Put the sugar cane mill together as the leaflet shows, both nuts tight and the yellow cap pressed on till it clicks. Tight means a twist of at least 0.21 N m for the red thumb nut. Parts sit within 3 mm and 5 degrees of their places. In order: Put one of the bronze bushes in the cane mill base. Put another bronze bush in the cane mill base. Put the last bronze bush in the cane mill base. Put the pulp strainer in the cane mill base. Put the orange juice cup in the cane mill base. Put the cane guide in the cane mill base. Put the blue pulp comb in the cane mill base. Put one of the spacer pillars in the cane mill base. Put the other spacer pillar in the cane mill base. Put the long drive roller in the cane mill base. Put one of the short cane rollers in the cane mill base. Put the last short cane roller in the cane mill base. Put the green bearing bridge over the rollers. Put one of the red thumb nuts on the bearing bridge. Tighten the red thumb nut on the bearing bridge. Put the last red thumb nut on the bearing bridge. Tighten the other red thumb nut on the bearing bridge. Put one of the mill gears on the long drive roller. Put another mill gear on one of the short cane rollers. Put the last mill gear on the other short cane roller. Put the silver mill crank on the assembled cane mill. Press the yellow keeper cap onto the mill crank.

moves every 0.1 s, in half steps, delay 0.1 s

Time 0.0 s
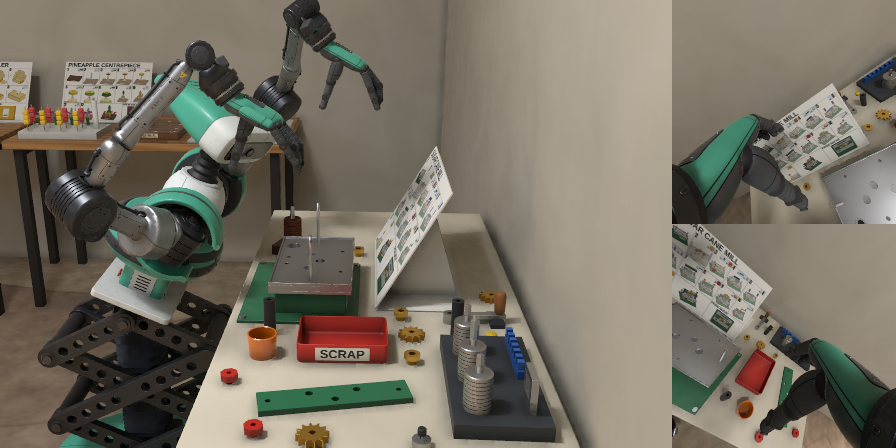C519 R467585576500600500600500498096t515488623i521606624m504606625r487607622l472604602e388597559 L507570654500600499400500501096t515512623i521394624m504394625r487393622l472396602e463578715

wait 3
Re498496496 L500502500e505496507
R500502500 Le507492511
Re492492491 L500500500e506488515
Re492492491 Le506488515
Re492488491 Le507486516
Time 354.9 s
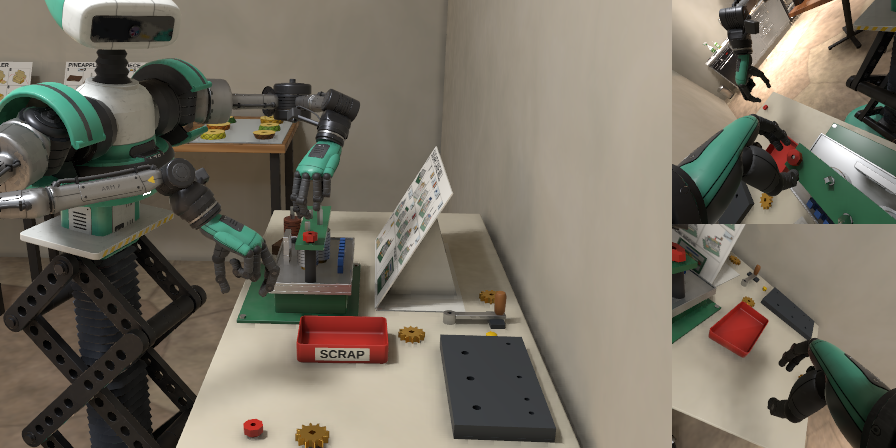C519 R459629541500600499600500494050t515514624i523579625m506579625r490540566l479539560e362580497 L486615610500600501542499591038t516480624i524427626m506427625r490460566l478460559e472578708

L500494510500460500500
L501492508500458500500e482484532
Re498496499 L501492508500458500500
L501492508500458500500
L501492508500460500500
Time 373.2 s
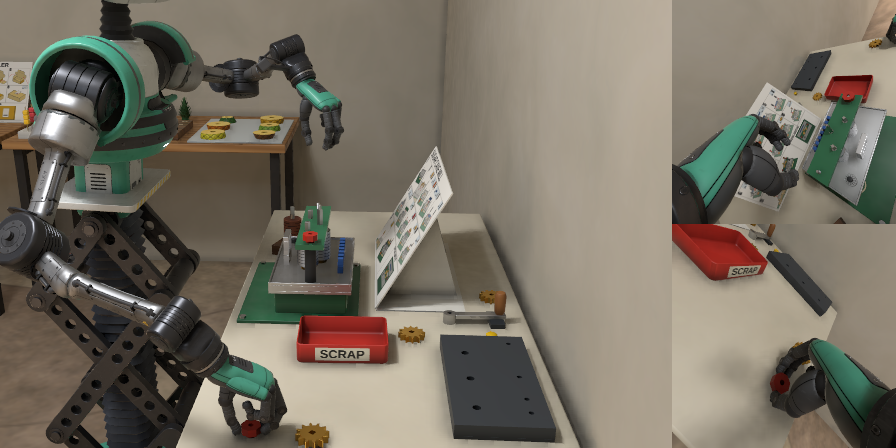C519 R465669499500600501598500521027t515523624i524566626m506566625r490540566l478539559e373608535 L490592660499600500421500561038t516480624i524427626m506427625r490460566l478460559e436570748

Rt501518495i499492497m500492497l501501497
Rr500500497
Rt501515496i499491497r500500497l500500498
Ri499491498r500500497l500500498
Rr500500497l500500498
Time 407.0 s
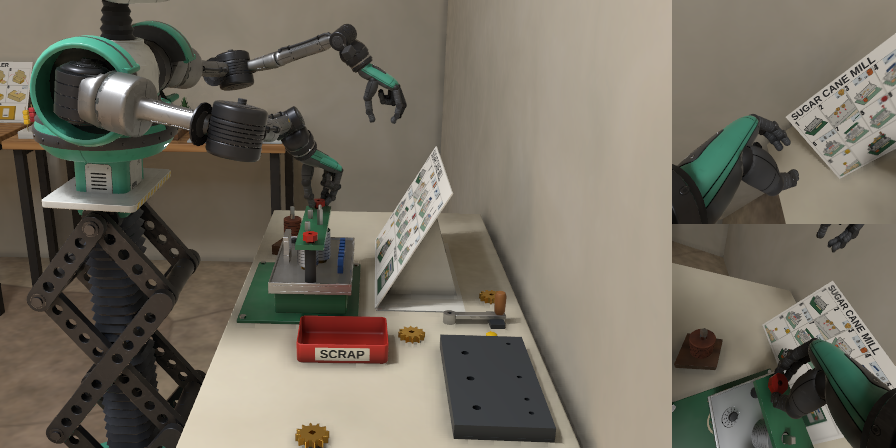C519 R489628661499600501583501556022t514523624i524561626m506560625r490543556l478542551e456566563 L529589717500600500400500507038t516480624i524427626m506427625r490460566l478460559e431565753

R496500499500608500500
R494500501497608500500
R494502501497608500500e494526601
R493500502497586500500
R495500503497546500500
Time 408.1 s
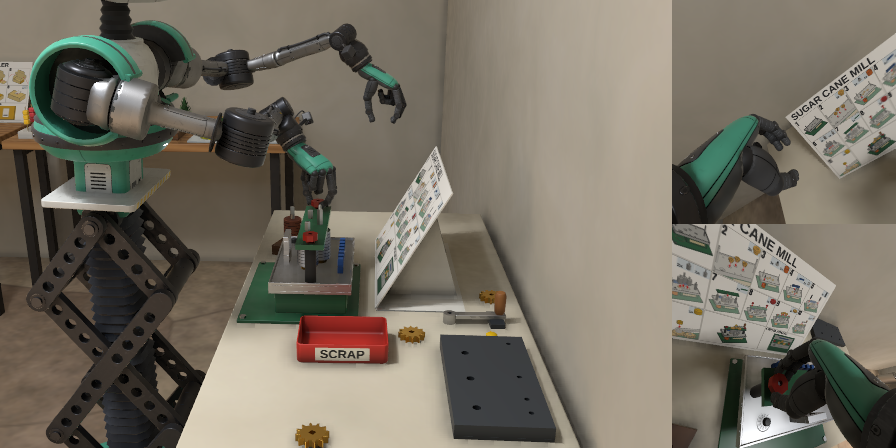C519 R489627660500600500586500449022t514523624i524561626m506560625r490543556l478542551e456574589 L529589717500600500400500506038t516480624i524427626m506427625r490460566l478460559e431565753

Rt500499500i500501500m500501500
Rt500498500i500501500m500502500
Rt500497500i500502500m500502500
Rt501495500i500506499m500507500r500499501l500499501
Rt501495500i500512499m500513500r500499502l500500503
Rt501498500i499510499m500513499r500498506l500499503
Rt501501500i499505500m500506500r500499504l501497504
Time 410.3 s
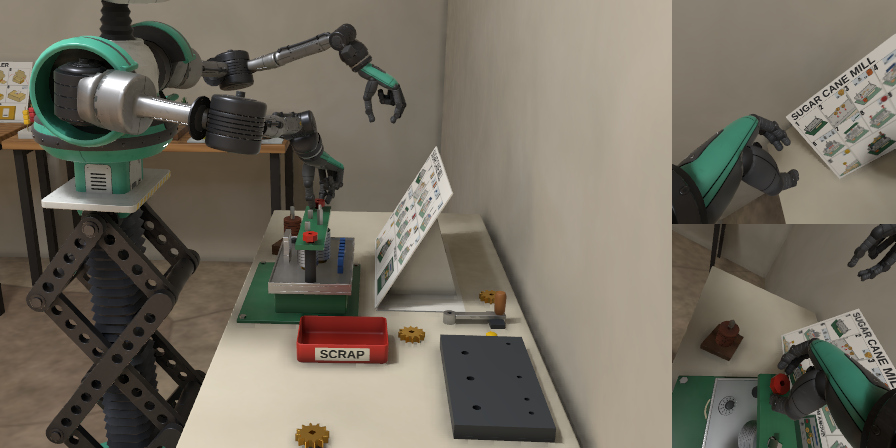C519 R489628662500600499545501589038t515520624i524574625m506574625r490540566l478539559e456562560 L529589717500600500400500506038t516480624i524427626m506427625r490460566l478460559e431565753

R499498502502414501500
R499498502502408501500
R497500503502400501500e507528570
R496500502502396501500
R496498502503394500500
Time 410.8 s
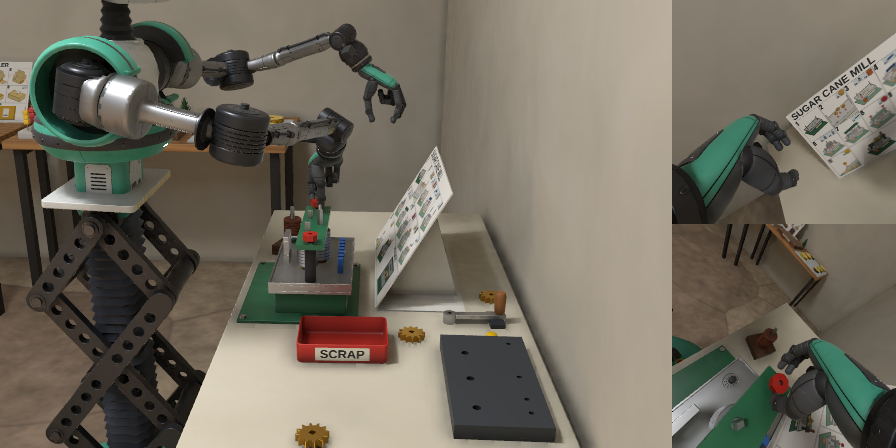C519 R488628662500600499470501595038t515520624i524574625m506574625r490540566l478539559e457569569 L529589717500600500400500506038t516480624i524427626m506427625r490460566l478460559e431565753

R496500499500394500500
R497500500498400499500
R497498500498434499500e492482586
hold
hold
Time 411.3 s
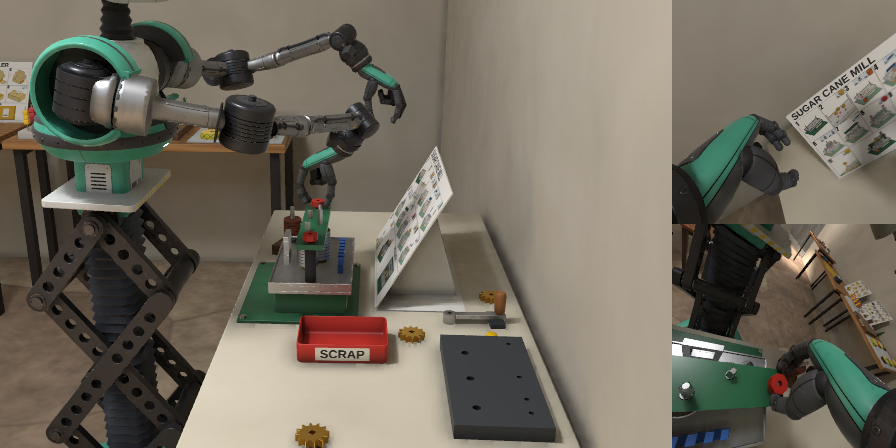C519 R488628662499600500410499544039t515520624i524574625m506574625r490540566l478539559e457568594 L529589717500600500400500506038t516480624i524427626m506427625r490460566l478460559e431565753

hold
hold
hold
Rt500502500i500497500m500498500
Rt500504500i500495500m500495500
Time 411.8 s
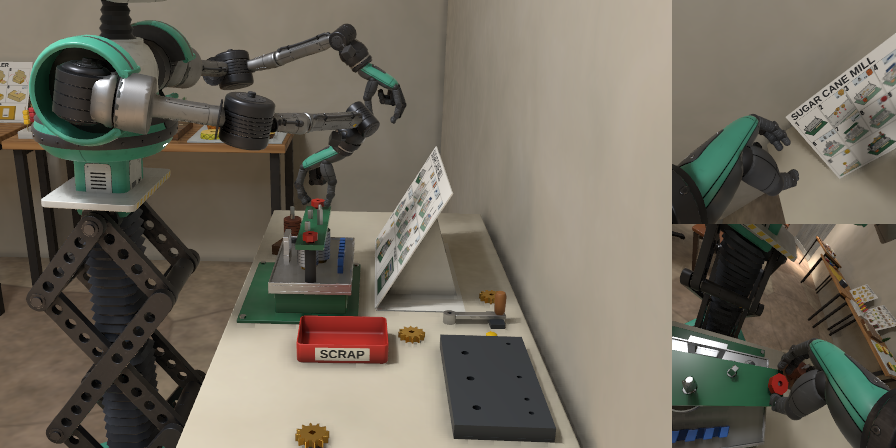C519 R488628662500600500409500542039t515520624i524574625m506574625r490540566l478539559e457568595 L529589717500600500400500506038t516480624i524427626m506427625r490460566l478460559e431565753

Rt500504500i500495500
Rt500499500i500495500m500495500
Ri500495500m500495500
Ri500495500m500495500
Ri500495500m500495500
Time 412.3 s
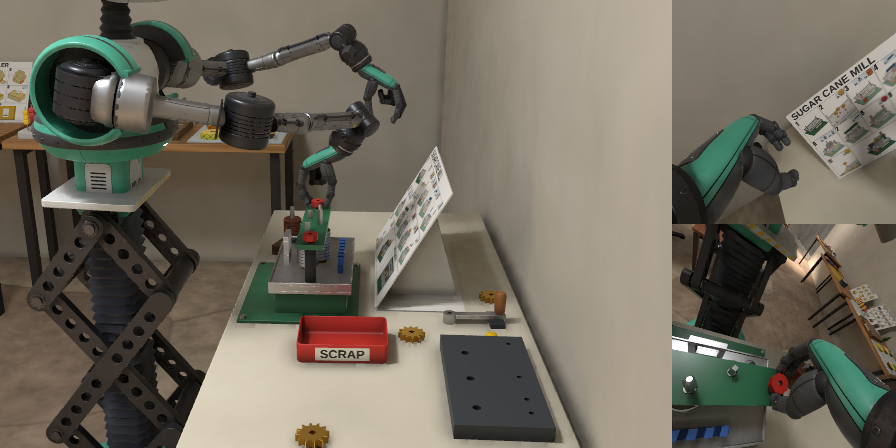C519 R488628662500600500409500542031t515520624i524567625m506567625r490540566l478539559e457568595 L529589717500600500400500506038t516480624i524427626m506427625r490460566l478460559e431565753

Ri500495500m500495500
Ri500495500m500495500
Ri500499500m500495500
Rm500495500
Rt500502500i500498499m501500500
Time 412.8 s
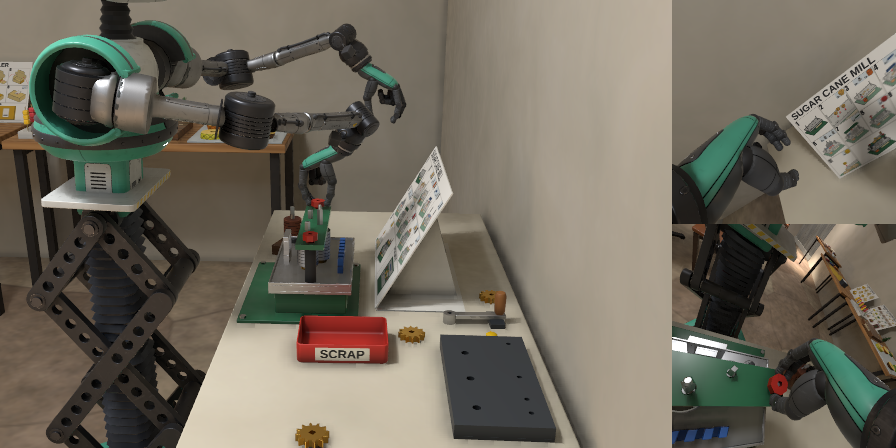C519 R488628662500600500409500542026t515519624i524562626m506559626r490540566l478539559e457568595 L529589717500600500400500506038t516480624i524427626m506427625r490460566l478460559e431565753

Rt501508499i499495498m500498498r500500499
Rt501514498i499492498m500495497r500500497l501500497
Rt501514498
Rt501512498i499492498r500500497
Rr500500497l501501498
Rl501501498
R500500500500506500500r500500497l500501498
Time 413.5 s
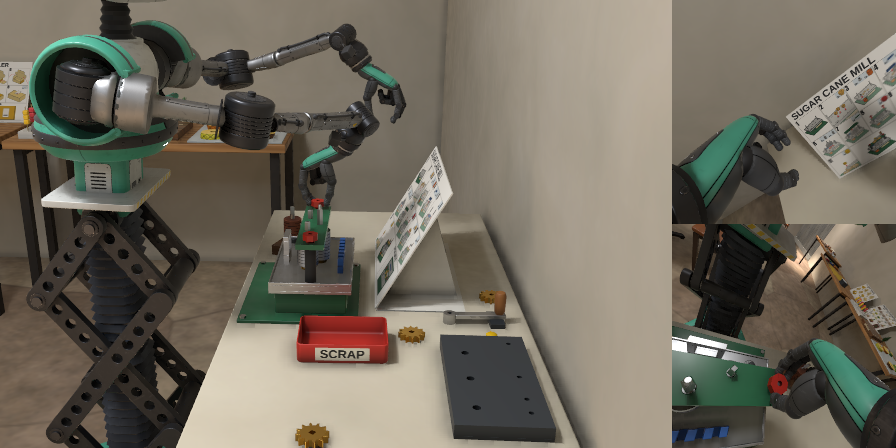C519 R488628662500600499409500542023t515522624i524561626m506559625r490540562l479540556e457568595 L529589717500600500400500506038t516480624i524427626m506427625r490460566l478460559e431565753

R503500500500540500500
R503500500500576500500r500500497l500500498
R504500498500600500500t501512497i498491497e505508380
R504500498500606500500t502514497m499494497r500501498l500501498
R504500498500606500500t503516497i498490497m499493497l500501498
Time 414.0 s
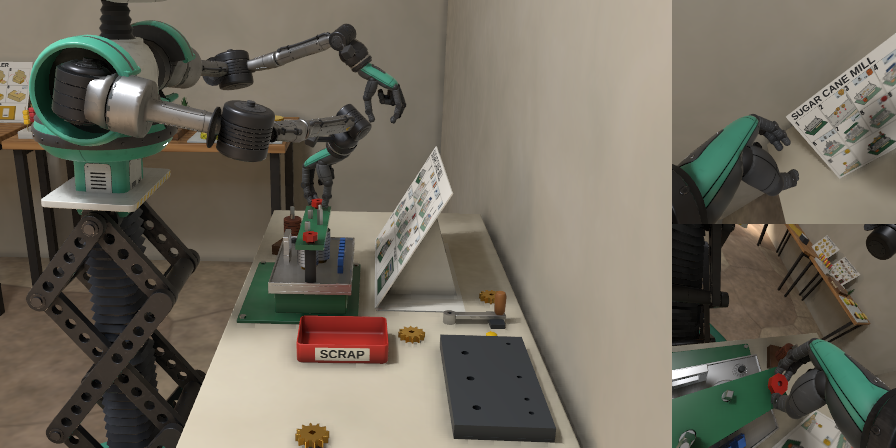C519 R488628662500600499442501582022t513523624i524561626m506559625r490540558l479540553e458569581 L529589717500600500400500506038t516480624i524427626m506427625r490460566l478460559e431565753

R504500498502604501500t504516496r499501499e493474414
R503500497503596500500i498489496m500492497r499501499l500501499
R501500498501588498500
R500500497500584500500e497470475
R498500499500582500500r500502499e492512481
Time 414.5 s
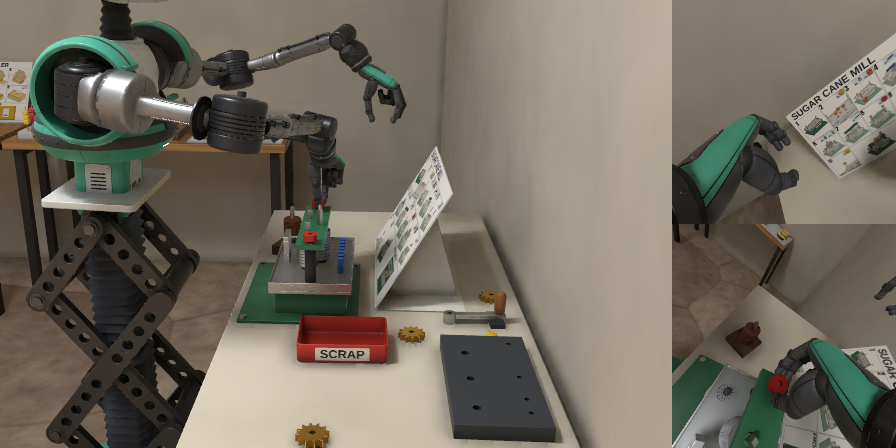C519 R489628662500600499520501598022t514523624i524560626m506559625r490542557l478542551e457563562 L529589717500600500400500506038t516480624i524427626m506427625r490460566l478460559e431565753

R498500496500584500500e492536491
R498502496500592500500
R498502496500600500500
R497500497498606499500
R497500497498606499500
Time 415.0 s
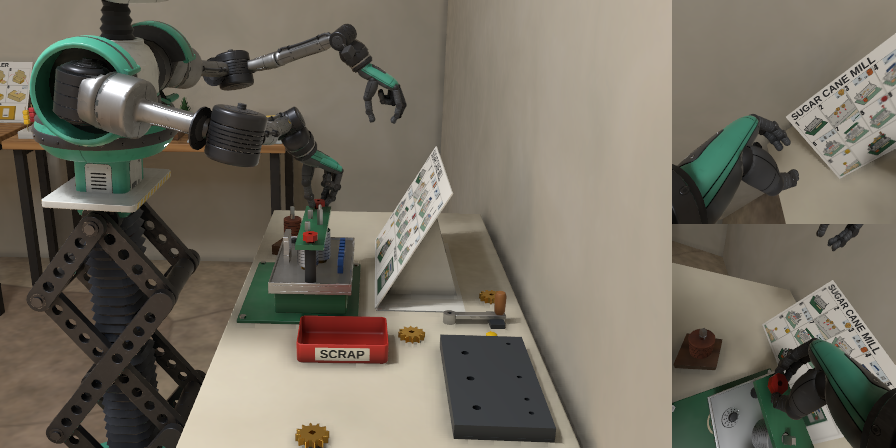C519 R490628661499600501583500555022t514523624i524561626m506559625r490543556l478542551e456567562 L529589717500600500400500506038t516480624i524427626m506427625r490460566l478460559e431565753

R496500499497606500500e507522580
R496502499497606500500e506512590
R494502501497606500500
R494500501497602500500t505516496m500493497e494518593
R494500501497570500500
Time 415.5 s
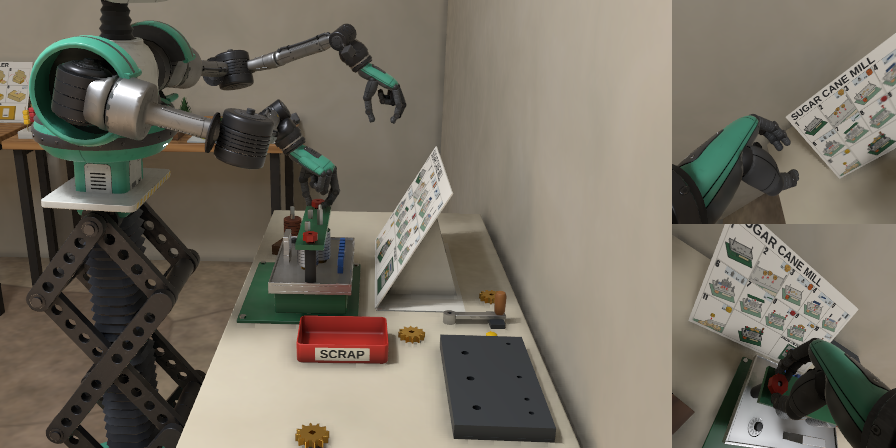C519 R489628660500600501592501461022t514523624i524560625m506559625r490543556l478542551e457574585 L529589717500600500400500507038t516480624i524427626m506427625r490460566l478460559e431565753

R496500502498532499500
hold
hold
hold
Rt502509498i499494498m500496498
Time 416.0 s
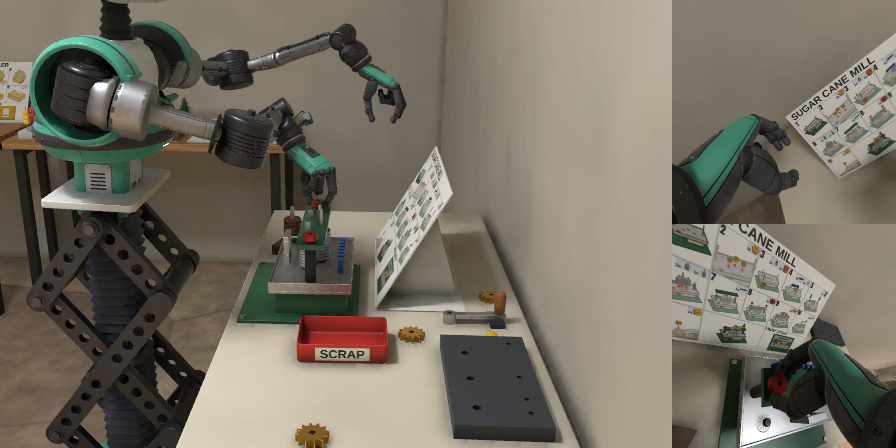C519 R489628660501600500586500448022t515522624i524561625m507559625r490543556l478542551e456575588 L529589717500600500400500506038t516480624i524427626m506427625r490460566l478460559e431565753

Rt500501500i500499500m500499500
Rt500499500i500501500m500501500
Rt500499500i500502500m500502500
Rt500498500i500502500m500502500
Rt500497500i500502500m500503500
Rt500494500i500511500m500512500r500499502l500499501
R499500502t501497500i499511499m500515499r500498506l501498505
Rt501500501i499508500m500512500r500499504l500499503
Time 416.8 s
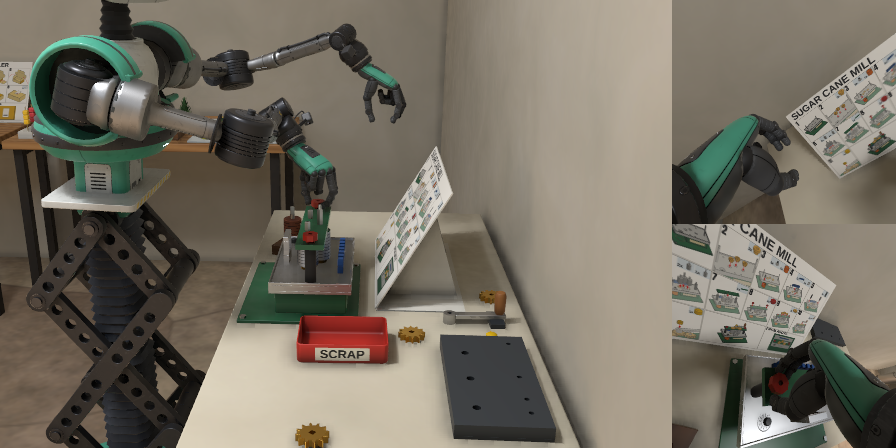C519 R489628661500600500586500449032t514518624i524566626m507565625r490543556l478542551e456575589 L529589717500600500400500506038t516480624i524427626m506427625r490460566l478460559e431565753

Rt501503500m500504500r500498506l501498505
Rm500499500r500499505l500499504
Rt500502500m500498500
R502500501500480500500
R503500503500438500500r500500501l501500501
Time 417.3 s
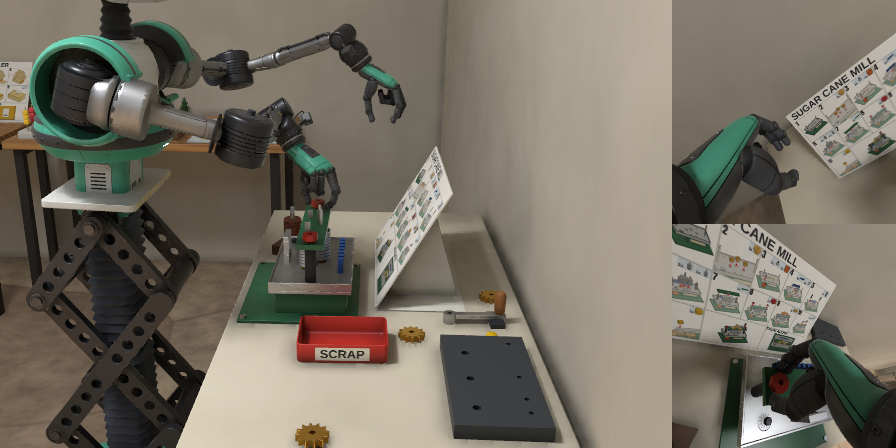C519 R489628661500600500586500449040t515519624i523574626m507574625r490540565l478539558e456575589 L529589717500600500400500506038t516480624i524427626m506427625r490460566l478460559e431565753

R503498500500404500500l501500501e510472415
R500498500500388500500
R500498500502384501500e499468403
R500500503502382501500
R500498503503386500500e491472428
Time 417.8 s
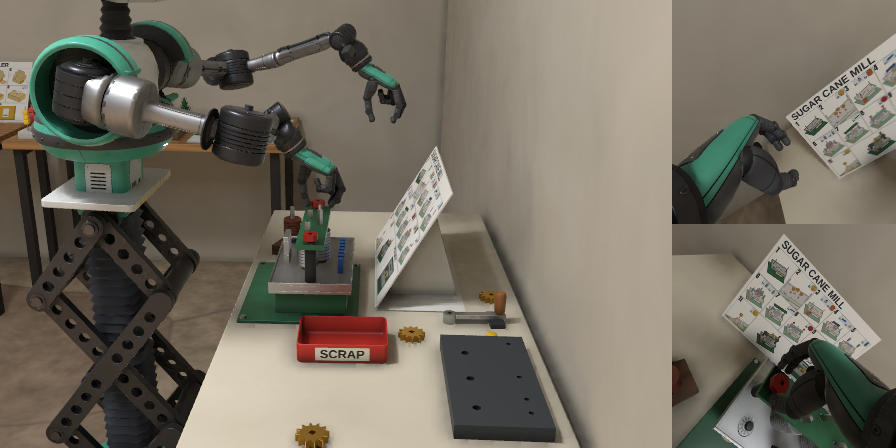C519 R489628661500600499598501521039t515520624i523574626m507574625r490540566l479539559e457569571 L529589717500600500400500507038t516480624i524427626m506427625r490460566l478460559e431565753

R499498504503394500500
R497498503503402500500e498462470
R497498503502408501500
R500496503503414500500
R500496503504416501500
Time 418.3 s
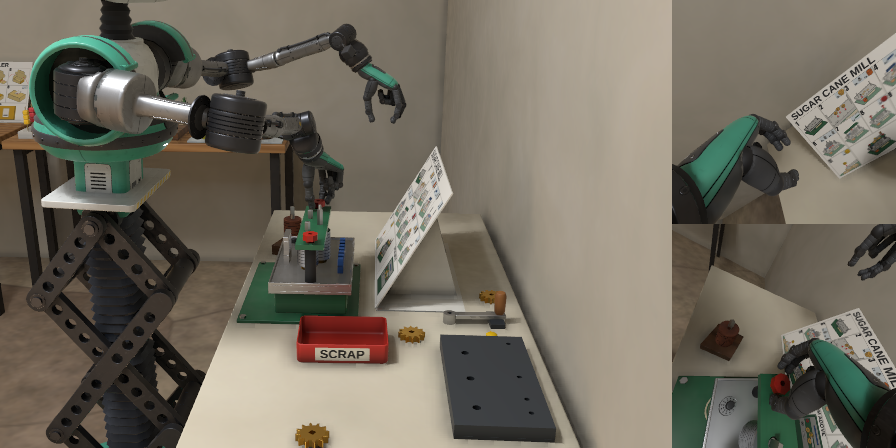C519 R489628662500600498545501589039t515520624i523574626m507574625r490540566l479539559e456561561 L529589717500600500400500506038t516480624i524427626m506427625r490460566l478460559e431565753

R499498502503414503500
R497498500502408501500
R496500502500400500500
R496500502500392500500e508516592
R494500501500386500500
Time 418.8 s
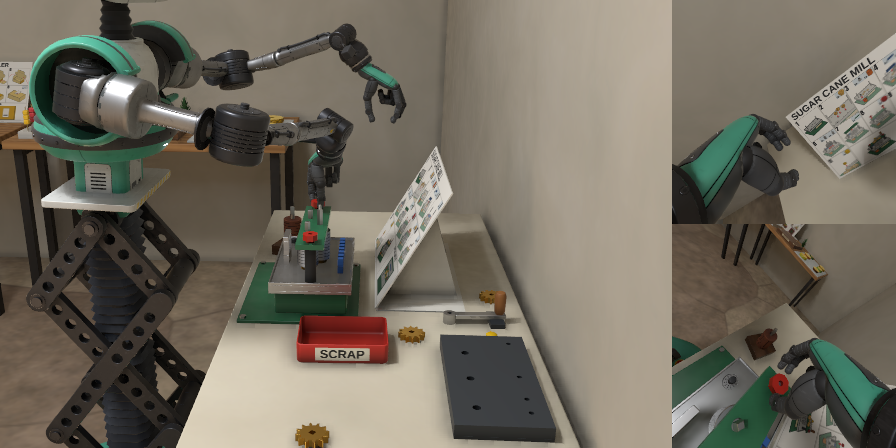C519 R488628662500600499471501596039t515520624i523574626m507574625r490540566l479539559e457569569 L529589717500600500400500506038t516480624i524427626m506427625r490460566l478460559e431565753

R494498501500386500500
R494500501500416500500
R497498500500458500500t500501500
hold
hold
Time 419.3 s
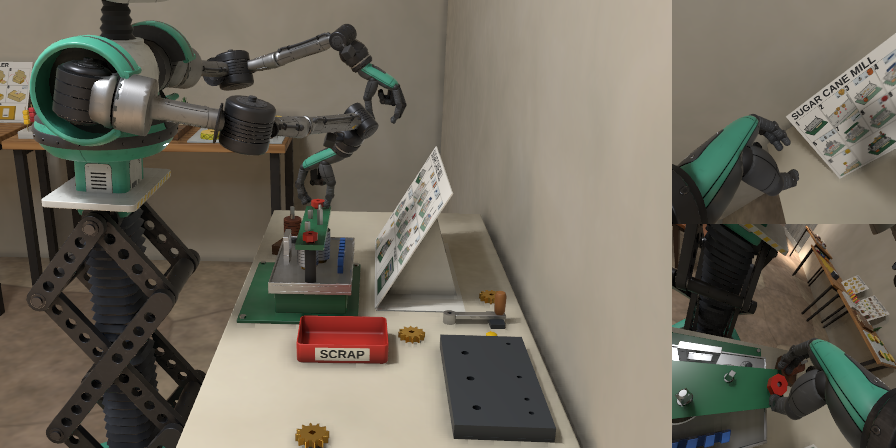C519 R488628662500600500413499549040t515519625i523574626m507574625r490540566l479539559e457569592 L529589717500600500400500506038t516480624i524427626m506427625r490460566l478460559e431565753

Rt500502500
hold
Ri500498500
Rt500501500i500494500m500496501
hold
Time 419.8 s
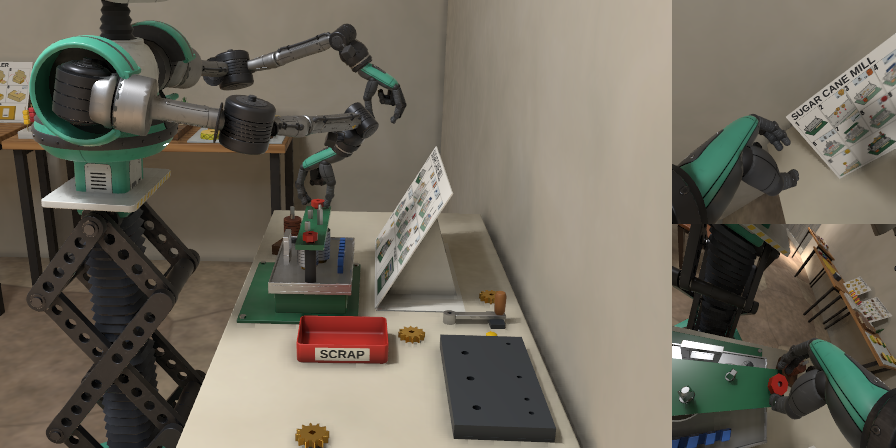C519 R488628662500600500413500549039t515520625i523574626m507574625r490540566l479539559e457569592 L529589717500600500400500506038t516480624i524427626m506427625r490460566l478460559e431565753

Ri500494500m500495500
Ri500493500m500494500
Ri500494500m500494500
Ri500493500m500494500
Ri500493500m500494500
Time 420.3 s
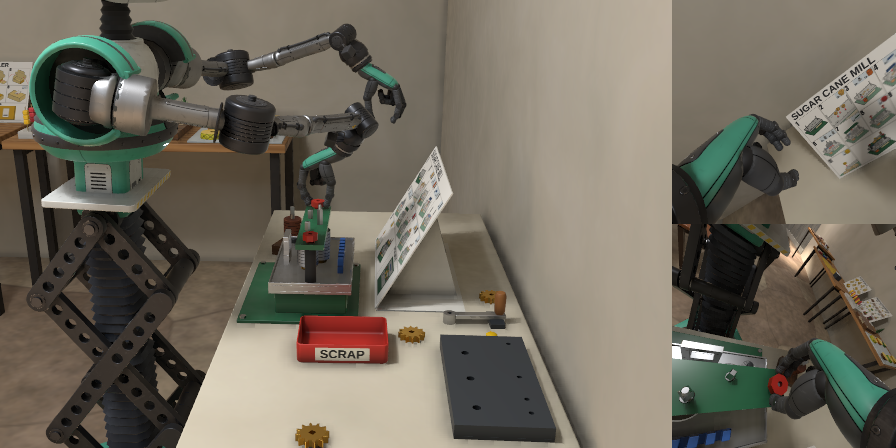C519 R488628662500600500413500549030t515520625i524564626m507566626r490540566l479539559e457569592 L529589717500600500400500506038t516480624i524427626m506427625r490460566l478460559e431565753

Ri500493500m500494500
Ri500499499m500494500
Rt500501500m500494500
Rm500494500
Rt501509499i499492499m500497498
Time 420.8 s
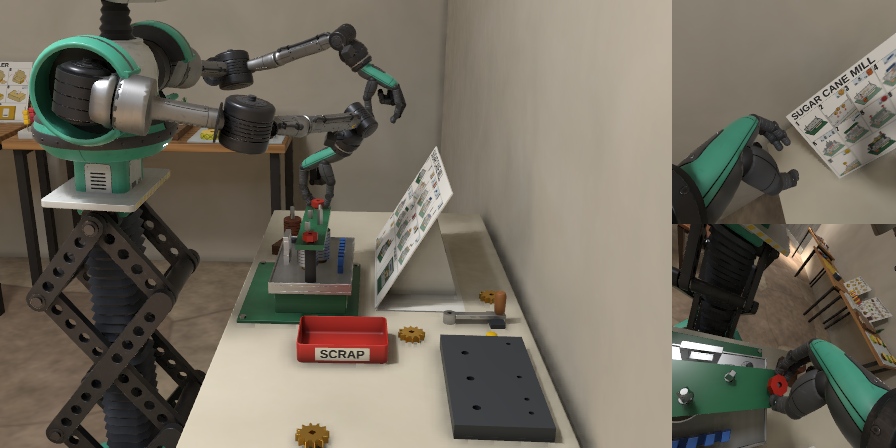C519 R487628662500600500413500549025t515519625i524561626m507559626r490540566l479539559e457569592 L529589717500600500400500506038t516480624i524427626m506427625r490460566l478460559e431565753

Rt501515497i499489498m499495496r500500497l500500498
Rt502521496i498487497m499492495
Rt502521495r500500497l501500497
Ri497488495r500500497l501501497
hold
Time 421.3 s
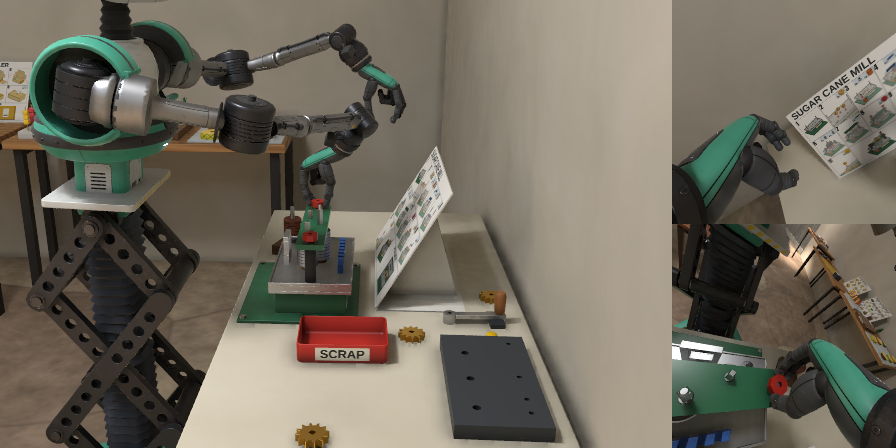C519 R488628662500600500413500549022t515521625i524559627m506558625r490540563l479539557e457569592 L529589717500600500400500506038t516480624i524427626m506427625r490460566l478460559e431565753

Rr500500497l500500498
R501500498500530500500r500500497l500500498e506498461
R503500500498574499500
R504500498500606500500r500501497l500501498
R504500498500614500500e495498382
R504500498502610501500
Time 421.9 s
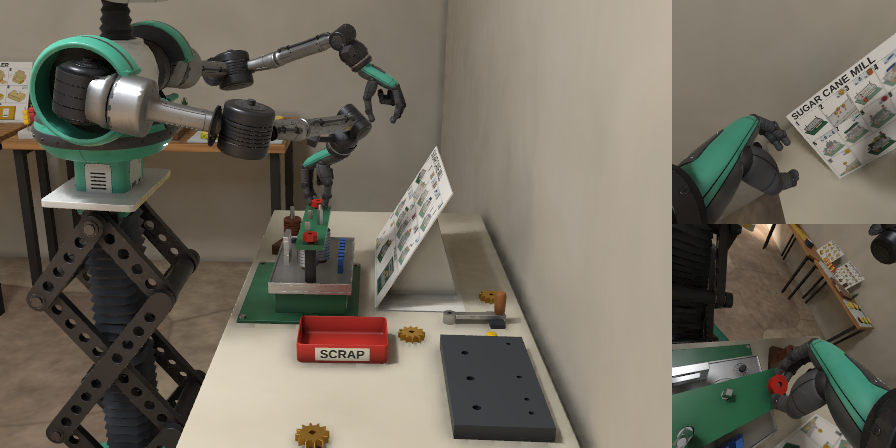C519 R488628662500600499439501579022t514522624i524559626m506558625r490540558l479540553e458569579 L529589717500600500400500506038t516480624i524427626m506427625r490460566l478460559e431565753

R504500498502602501500t504519496m499491496r500501499l500501499
R503500497502596501500e496456445
R501500498500590500500e498456462
R500500497500586500500t505519496i498487496r499501499e495492475
R500502497500588500500
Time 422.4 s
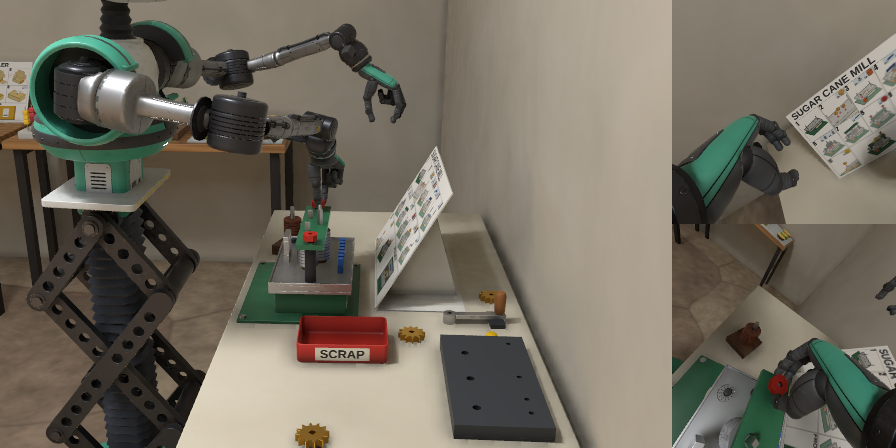C519 R489628662499600499521501598022t513522624i524559626m506558626r490542557l478542552e456562562 L529589717500600500400500506038t516480624i524427626m506427625r490460566l478460559e431565753

R499502494500594500500
R498500496498598499500
R498502496498606499500
R498502496498612499500
R495502496500616500500
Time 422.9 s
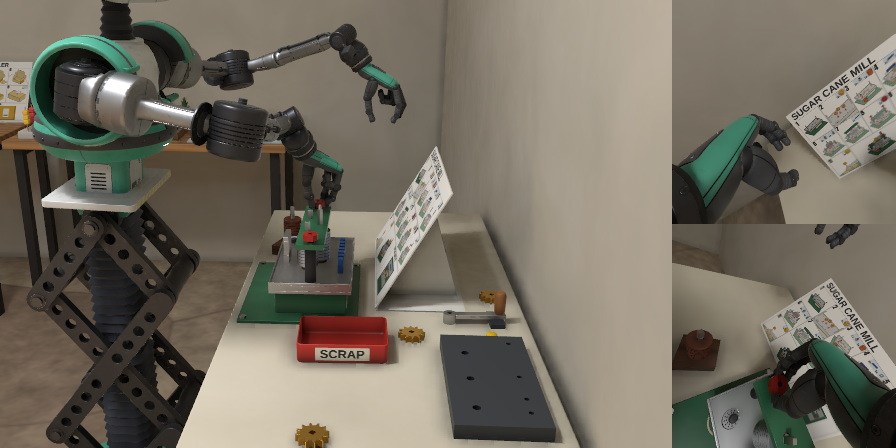C519 R490628662499600500585501553021t513522625i525559626m506558625r490542556l478542551e456566564 L529589717500600500400500506038t516480624i524427626m506427625r490460566l478460559e431565753

R495502496499616502500e504526596
R494502498497616500500t506519496l500500499
R493502499497606500500
R494502501497568500500
R496502502497528500500
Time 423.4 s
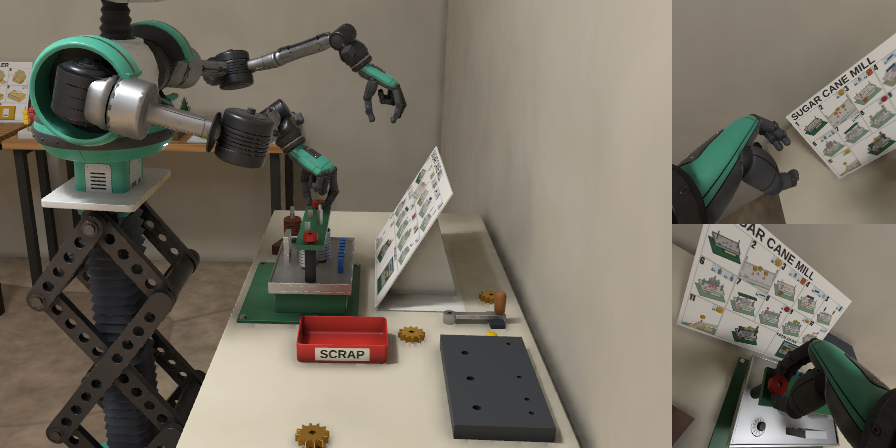C519 R490628660500600501592500460021t513522625i525559626m506558625r490542556l478542551e457574585 L529589717500600500400500507038t516480624i524427626m506427625r490460566l478460559e431565753

Rt506519495i496486495r500501500
hold
Ri496487495m500492496
Rt502509499i499494498m500497499
Rt499500500i501500500m500501500r500499500
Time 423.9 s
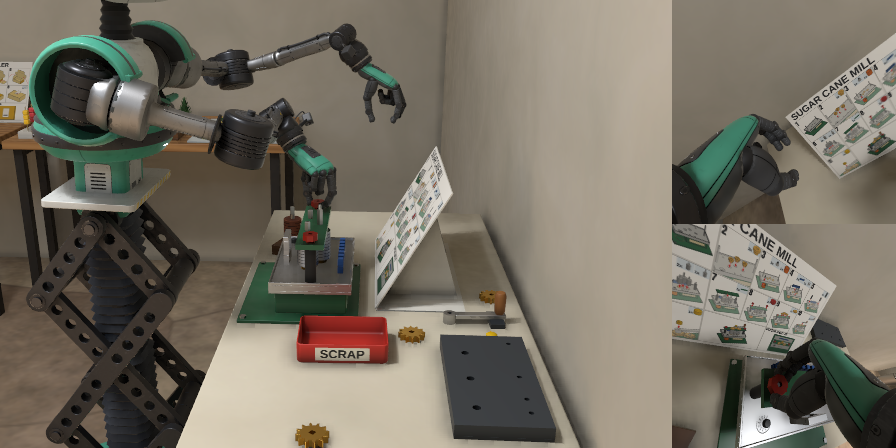C519 R490628660501600500586500449022t514521624i524559626m506557625r490543556l478542551e456575588 L529589717500600500400500507038t516480624i524427626m506427625r490460566l478460559e431565753

Rt500499500i501501500m500501500
Rt500499500i500501500m500502500
R497500503t500498500i500502500m500502500
Rt500496500i500503500m500503500
Rt501493499i501514499m500514499r500499502l500500503
Rt501496500i498514498m500516499r500498506l500499503
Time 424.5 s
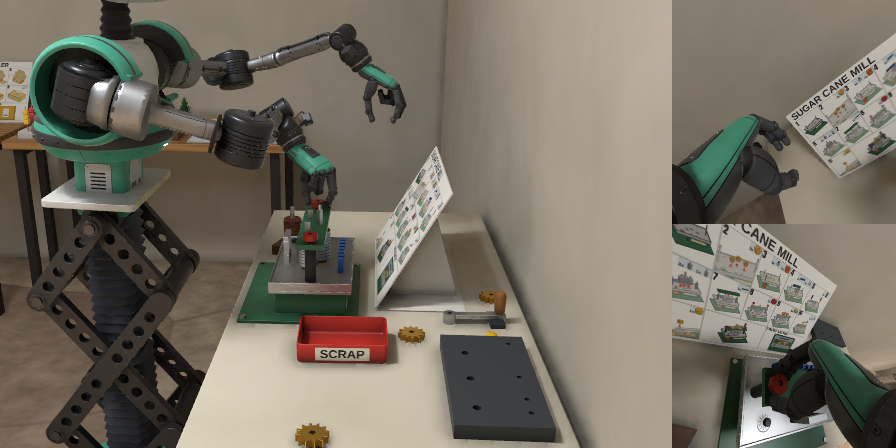C519 R489628660500600500586500449030t514518625i525564627m506562626r490542556l478542551e456575588 L529589717500600500400500506038t516480624i524427626m506427625r490460566l478460559e431565753

Rt501500500i498509499m500513500r500500505l501498506
Rt500504500m500503500r500499503l501499503
Rt500505500i500499500r500500502
Rt500504500r500500502l500500502
R502500501500474500500i500499500r500500502
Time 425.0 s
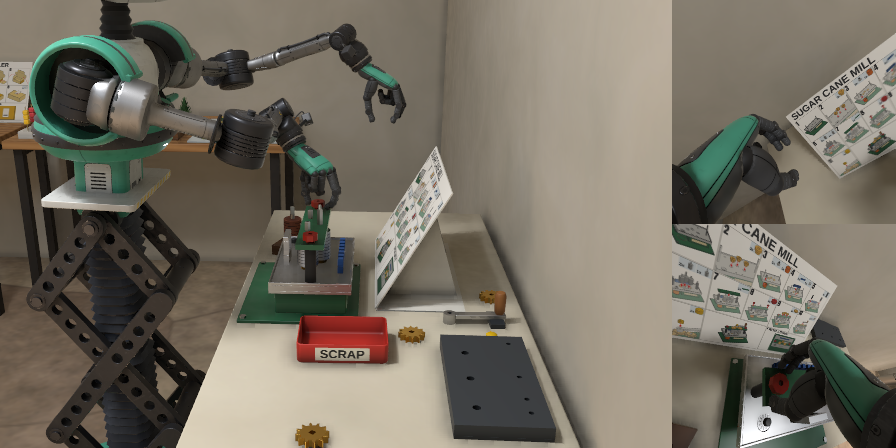C519 R489628661500600500586500449041t515518624i524574625m506575625r490541562l478540556e456575589 L529589717500600500400500506038t516480624i524427626m506427625r490460566l478460559e431565753

R503500503502434501500r500500502e510478441
R503500503502402501500r500500502l500500502
R502498501500390500500r500500502e506468404
R499498502501388498500l501500501
R500498503503388500500e495472418
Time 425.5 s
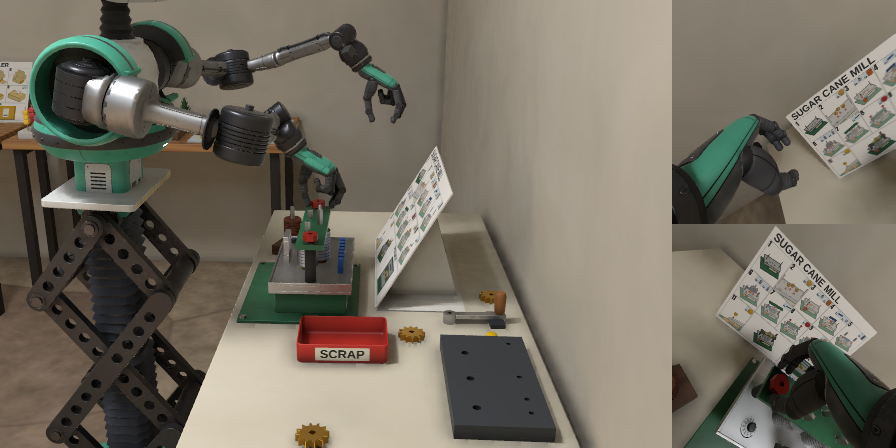C519 R490628661500600499599500513039t515520624i524574626m506574625r490541565l478540559e457570575 L529589717500600500400500506038t516480624i524427626m506427625r490460566l478460559e431565753

R499498504502388501500l501499501
R499498504502388501500e494468451
R497498503503396500500e499464473
R499496502504406501500
R499496504504414501500
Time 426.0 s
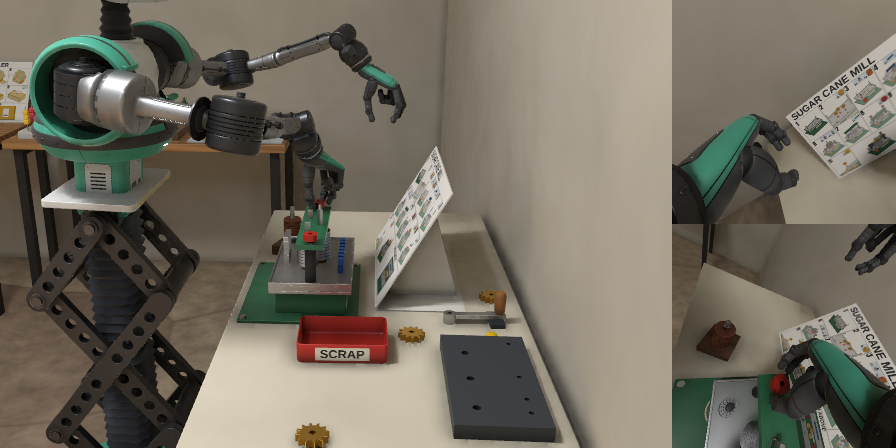C519 R489628662500600499549501587039t515520624i524574626m506574625r490541566l479539560e456563561 L529589717500600500400500506038t516480624i524427626m506427625r490460566l478460559e431565753

R499498504503416500500
R496500502502412501500
R496500502502406501500
R494500501502398501500
R494500501502392501500e508514592
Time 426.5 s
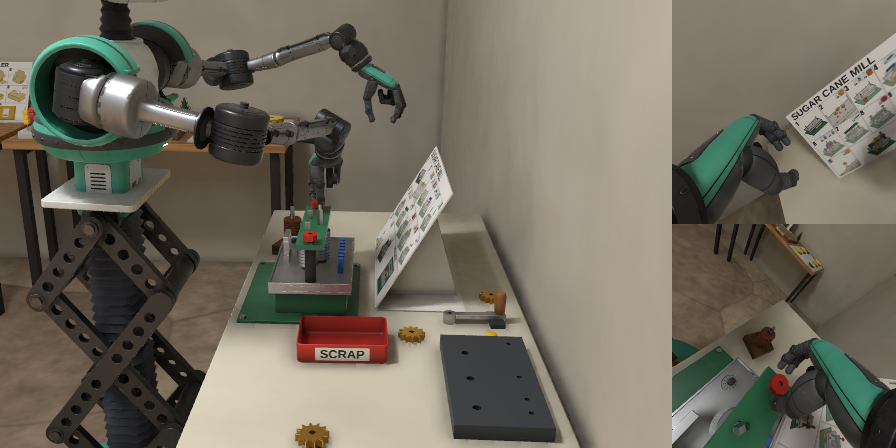C519 R488628662500600499476501597039t515519624i524574626m506574625r490541566l479539560e457568566 L529589717500600500400500506038t516480624i524427626m506427625r490460566l478460559e431565753

R493500499502390501500
R494498501500408500500
R494498501499448502500
R497496500499482502500
Rt500502500
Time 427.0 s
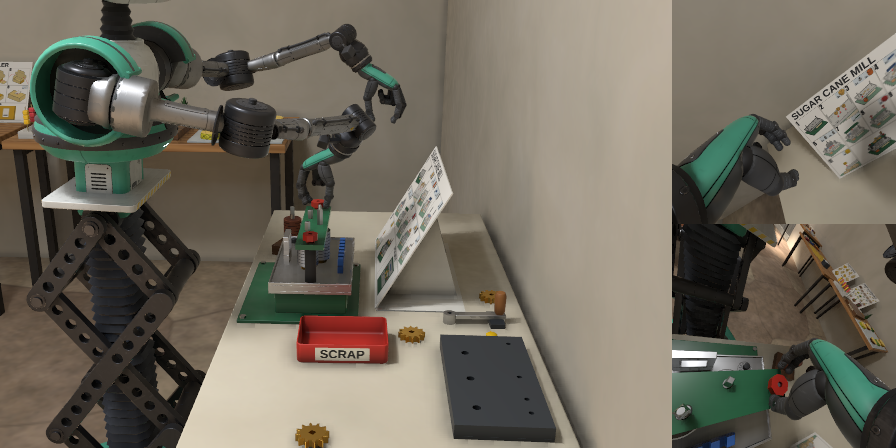C519 R488628662500600500419500559040t515519625i524574626m506574625r490541566l479539560e458569587 L529589717500600500400500506038t516480624i524427626m506427625r490460566l478460559e431565753

hold
Rt500503500
hold
Rt500501500i500495500m501496501
hold
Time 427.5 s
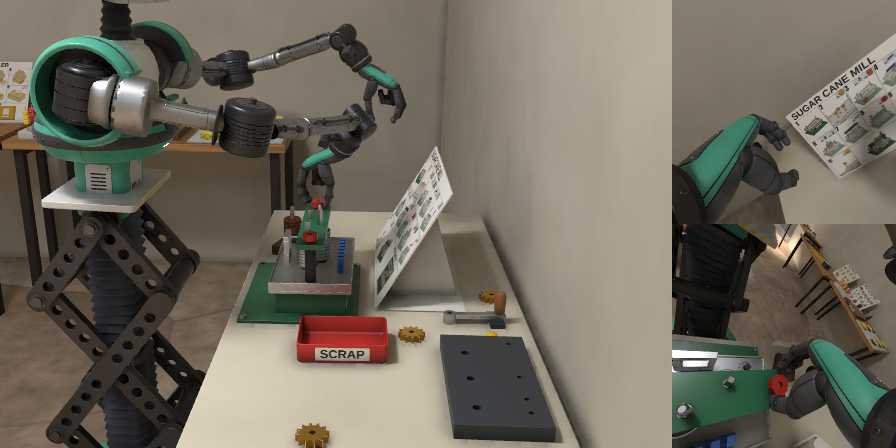C519 R488628662499600500419500559040t515519625i524574626m506574625r490541566l479539560e458569588 L529589717500600500400500506038t516480624i524427626m506427625r490460566l478460559e431565753

Ri500495500m500495500
Ri500494500m500494500
Ri500495500m500494500
Ri500494500m500495500
Ri500494500m500494500
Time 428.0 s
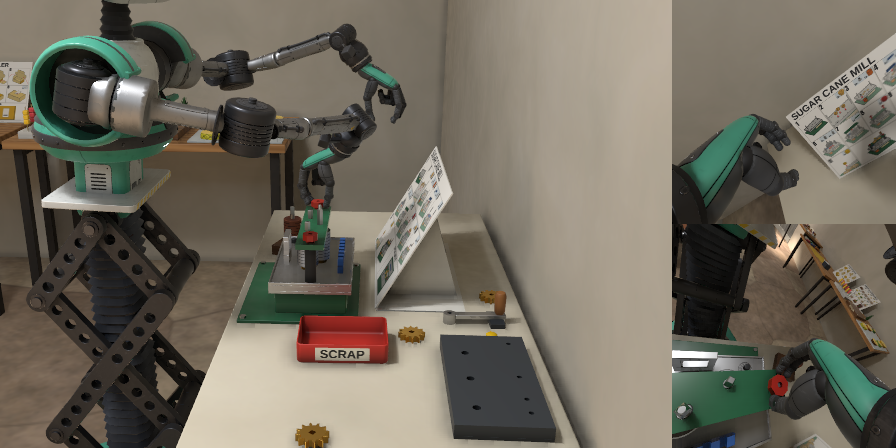C519 R487628662499600500419500559032t515518625i524565626m506566626r490541566l479539560e458569588 L529589717500600500400500506038t516480624i524427626m506427625r490460566l478460559e431565753

Ri500494500m500494500
Ri500494500m500494500
Ri500494500m500494500
Ri500499499m500494499
Rt501509499i499496499m500497499
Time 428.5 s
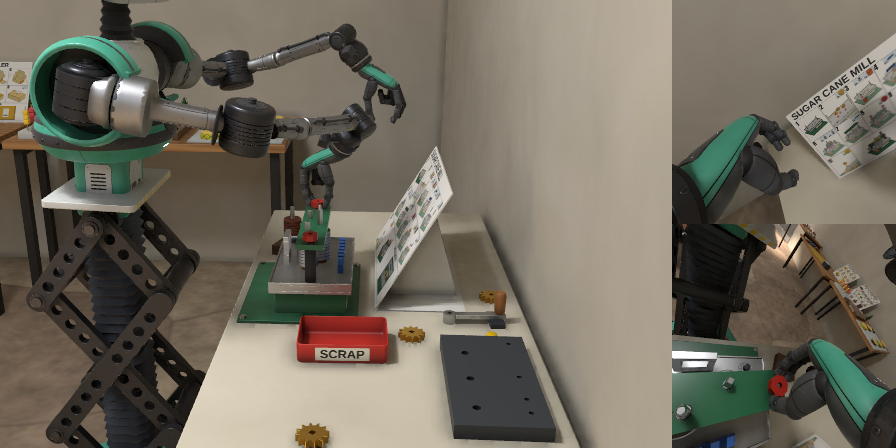C519 R487628662499600500419500559025t515518625i524558626m506558626r490541566l479539560e458569588 L529589717500600500400500506038t516480624i524427626m506427625r490460566l478460559e431565753

Rt502520496i498491497m499494496r500500498l500500498
Rt502526494i498488496m499491495r500500497
Rt502524494l501500497
Rt503524494i497487495m500489495r500500497l501501497
Rr500500497
Ri497487495l501500498
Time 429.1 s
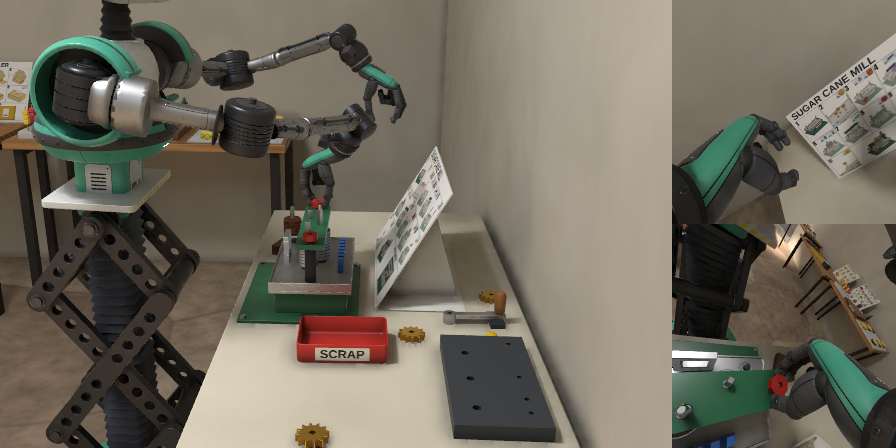C519 R487628662499600500419500559022t514520624i524558626m506557625r490541563l479539557e458569588 L529589717500600500400500506038t516480624i524427626m506427625r490460566l478460559e431565753

Rr500500497l500500498
hold
R500500500498518499500m498490495r500501497l500500498
R503500500498556499500e504500436
R504500501500588500500r500501498l500501498
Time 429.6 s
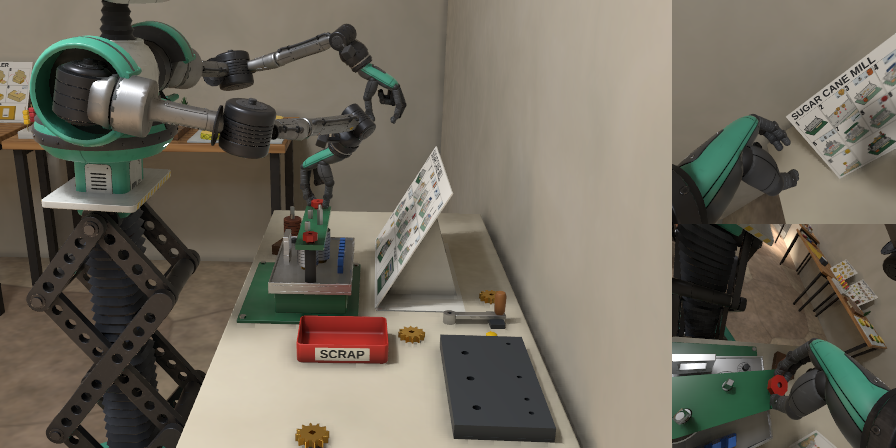C519 R488628662500600499424500565022t514520625i524558626m507557625r490541558l479540553e458569587 L529589717500600500400500506038t516480624i524427626m506427625r490460566l478460559e431565753

R506500499500602500500t503526493i497486495m499490495
R506500499500604500500t504528492i497485494m500488494r500501499e492482408
R504500498501600498500t505531491i497483494m500487494l500501499
R504500498501594498500t505532490i496482493m499486493r499501499
R501500498500588500500r499501499l500501499
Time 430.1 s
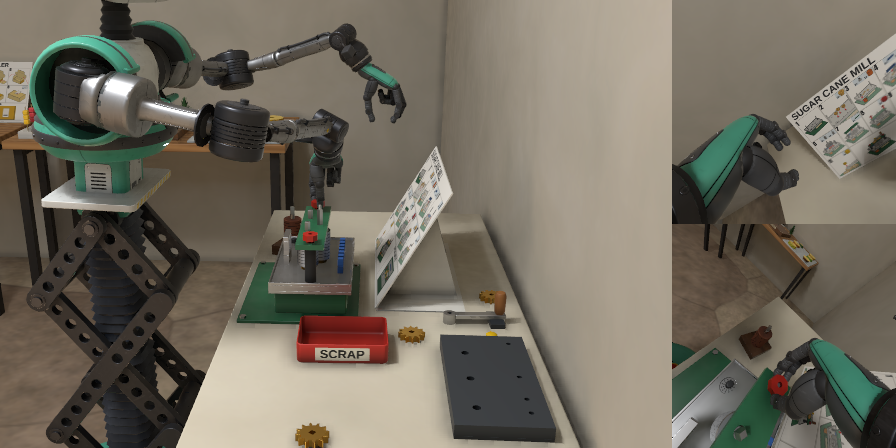C519 R489628663500600499498501600021t513521624i526557626m507557626r490542557l478541551e457566566 L529589717500600500400500506038t516480624i524427626m506427625r490460566l478460559e431565753

R500500497500584500500t506532490e495498478
R501502496500588500500e487550487
R504502495500598500500e487566500
R502500494498606499500
R502500494498608499500t509531491
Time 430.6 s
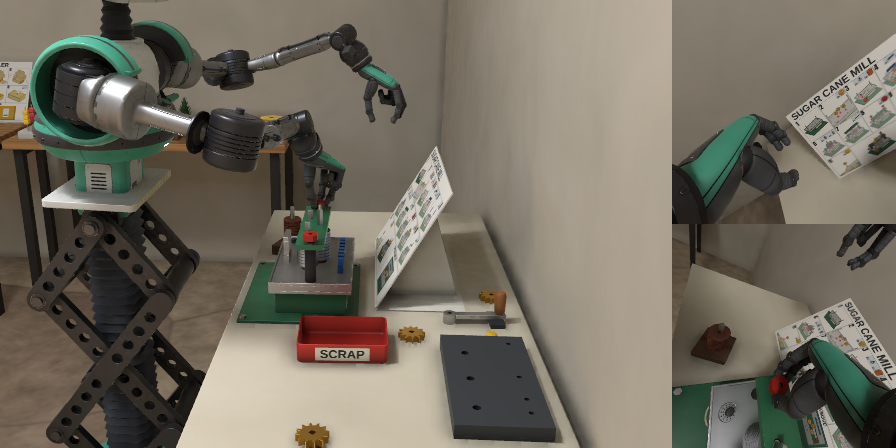C519 R490628662499600501568500573021t511521624i524557626m505557625r490543556l478542551e455569560 L529589717500600500400500506038t516480624i524427626m506427625r490460566l478460559e431565753

R501500496498582499500
R500500497498544499500
Rt512532490
hold
hold
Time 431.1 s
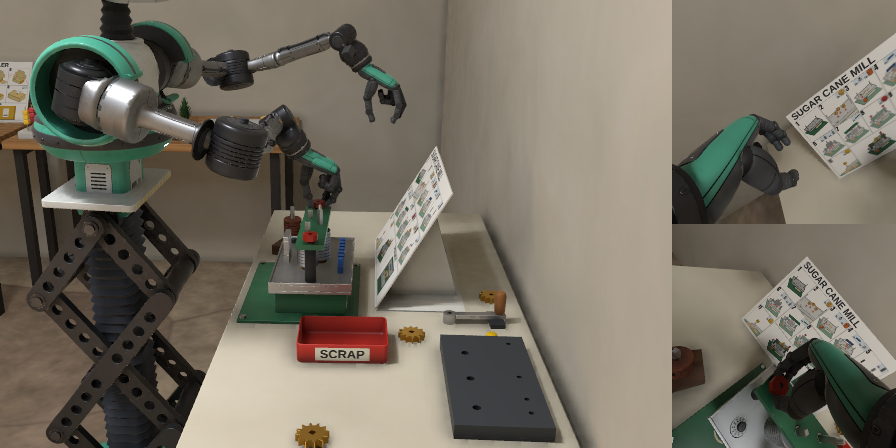C519 R490628662500600501594500535021t509521624i524557626m505558626r490543556l478542551e455574567 L529589717500600500400500507038t516480624i524427626m506427625r490460566l478460559e431565753

Rt510522495i497488495m501489495
Rt503507499i499496499m500497499
Rt500499500i500501500m499500500
Rt500499500i500501500m499501500
Rt500498500i500502500m499501500
Rt501498500i500502500m500502500
Rt502496499i500509499m500508499r500499502l500499501
Rt504494500i500516499m501514499r500499504l500498504
